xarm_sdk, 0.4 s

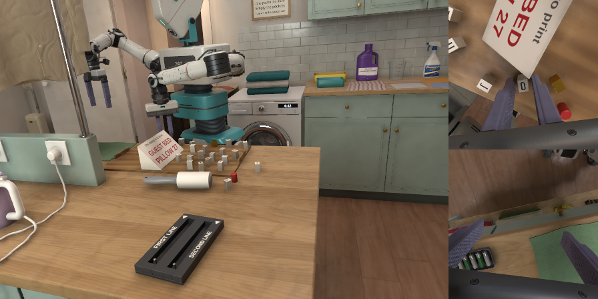R 374 -343 174, 0 0 -100, 0 100 0, 128. L 351 81 37, 0 0 -100, 84 -55 0, 27. Base. Camera 1181 1081 433, -72 -60 -34, -61 79 -8
right.set_servo_cartesian([374.1, -343.3, 173.5, 180.0, 0.0, 180.0])
right.set_gripper_position(850)
left.set_servo_cartesian([350.9, 80.7, 36.5, -179.9, -0.1, 56.7])
left.set_gripper_position(182)
base.move(0.0, 0.0, 0.0)

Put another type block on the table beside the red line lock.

right.set_servo_cartesian([373.8, -343.5, 173.5, 180.0, 0.0, 180.0])
left.set_servo_cartesian([350.9, 80.9, 37.0, -179.9, -0.1, 56.7])
left.set_gripper_position(3)
base.move(-0.1, -0.1, 0.0)
